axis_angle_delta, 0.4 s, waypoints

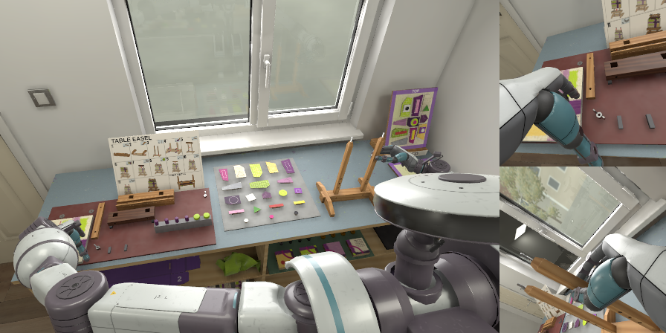R 764 -395 262, 5 100 -2, 100 -5 -4, 14, tips 26 41 153, 31 75 154, 6 77 153. L 641 877 86, -5 -24 -97, -93 -35 14, 84, tips 22 14 152, 22 -128 153, 8 -55 93. Base. Camera -140 383 1112, 73 -16 -67, -19 -98 2

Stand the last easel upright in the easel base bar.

right position: 0.0 0.0 -2.1; rotation: -0.68 0.73 0.07 0.6; gripper: 0.0; thumb: -0.4 3.0 -1.2; index: -0.2 -2.2 -0.9; middle: 0.1 -0.9 -0.3
left position: 0.1 -0.1 0.0; gripper: 8.5; thumb: 0.0 0.0 0.0; index: 0.0 -0.2 0.0; middle: 0.0 -0.1 0.0
base: 0.0 0.0 0.0
